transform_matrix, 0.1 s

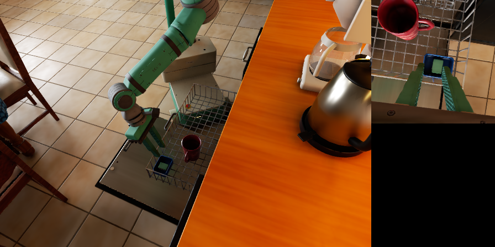R 679 -358 119, 18 24 -95, 80 -59 0, 34. Camera 1195 -330 878, -62 11 -78, 25 96 -7
matrix: 0.568 0.804 0.178 0.679 0.766 -0.595 0.243 -0.358 0.301 -0.001 -0.954 0.119; gripper: 0.034

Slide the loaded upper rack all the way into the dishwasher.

matrix: 0.530 0.818 0.226 0.630 0.724 -0.574 0.383 -0.364 0.442 -0.040 -0.896 0.122
